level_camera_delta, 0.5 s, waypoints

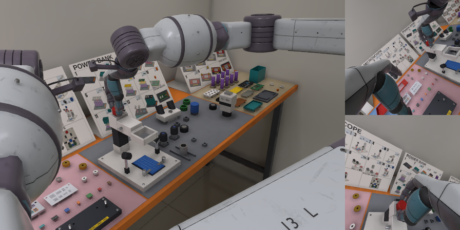R -186 420 850, -3 100 1, -41 -2 91, 29, tips 21 34 153, 30 85 154, 5 82 155. L -297 385 565, 0 100 0, 48 0 -88, 119, tips 22 14 152, 30 -130 154, 6 -130 154. Base. Camera 608, -1 47 88, 100 2 0

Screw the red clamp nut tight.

R502500500502397500506t500496500i500501500m500504500 L501499501 B500500500
